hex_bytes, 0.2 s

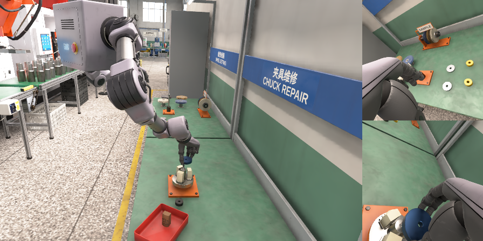R 45 522 941, 0 100 0, 51 0 86, 50, tips 14 15 124, 23 80 125, 5 80 125, -12 43 56, -28 40 51. L -291 335 1784, 0 100 0, -69 0 -72, 96, tips 15 12 123, 26 -105 124, 5 -106 125, -16 -106 122, -40 -102 103. Base. Camera 685, 2 34 94, 100 -4 0

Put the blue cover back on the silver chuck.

88D8688577F580372EA06800800800800800800800800800800800800800800800800800800800800800000800800800800800800800800800800800800800800800800800800
